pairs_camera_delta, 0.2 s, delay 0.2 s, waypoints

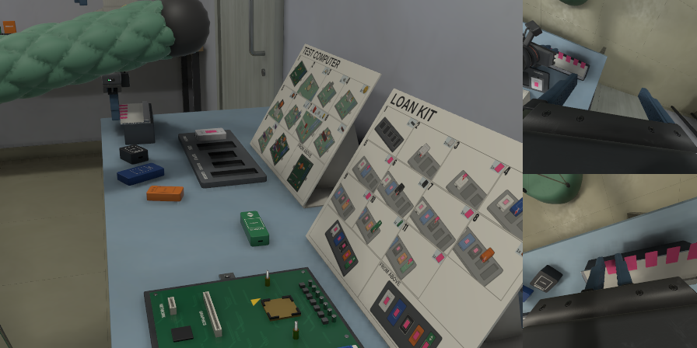R -400 -164 1510, 0 93 36, -21 -35 91, 19. L -530 -511 1608, 0 93 36, -41 -33 85, 110. Camera 466, 0 -93 -36

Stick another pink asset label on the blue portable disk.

R: position x=+1 y=-4 z=-1 rotation rx=-0.2 ry=+0.0 rz=-0.1 grip=-3 | L: position x=+0 y=+0 z=+0 rotation rx=+0.1 ry=+0.0 rz=+0.0
